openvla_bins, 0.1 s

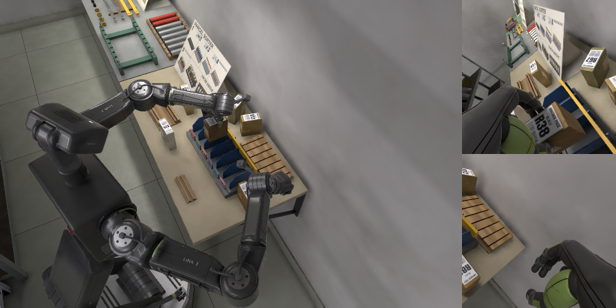R 153 133 1224, -1 58 82, 73 -55 40, 26, tips 15 26 125, 24 67 125, 6 67 125, -10 40 66, -22 39 59. L -63 -142 1444, -3 58 82, 47 73 -50, 43, tips 15 -17 124, 23 -75 125, 6 -75 125, -10 -42 56, -22 -42 51. Base. Camera 1326, 1 -59 -81

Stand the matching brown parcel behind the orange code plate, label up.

128 128 128 128 128 128 68 128 128 128 128 128 128 128 128 128 128 128 128 128 128 128 128 128 128 128 128 128 74 128 128 128 128 128 128 128 128 128 128 128 128 128 128 128 128 128 128
